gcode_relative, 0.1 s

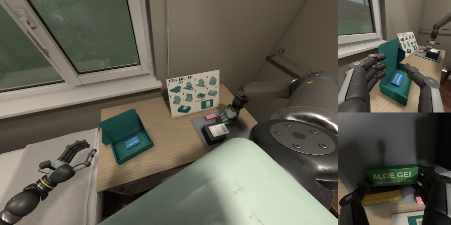R 335 -659 29, 0 0 -100, 35 94 0, 100, tips 0 -62 145, 23 55 146, 0 55 146, -23 47 147. L 472 177 256, 46 -88 -8, -89 -46 -7, 38, tips 0 29 145, 23 -28 147, 0 -27 146, -23 -27 147. Base. Head -30 52. Camera 118 -39 778, 53 -31 -79, -50 -87 0

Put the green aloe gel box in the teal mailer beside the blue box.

T1 G91 G1 X0.1 Y-0.2 Z4.6 A0.0 B0.0 C0.0 S85.0
T2 G91 G1 X0.0 Y0.0 Z0.0 A0.0 B0.0 C0.0 S38.0
